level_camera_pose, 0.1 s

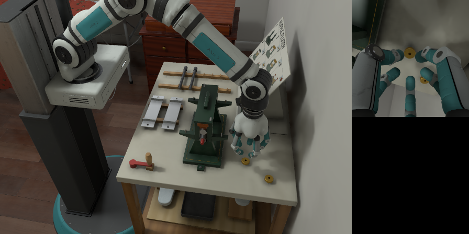R 198 760 684, 1 100 0, 75 -1 -66, 40, tips 0 -30 146, 25 -8 146, 15 21 146, -16 22 146, -26 -8 146. Base. Camera 835, -3 67 74, 100 5 0
R549690421501600500575499434040t500500500i500500500m500500500r500500500l500500500 B500500500

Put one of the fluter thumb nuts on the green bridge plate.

R549693421501600500575499434031t500502500i500500501m500500501r500500501l500500501
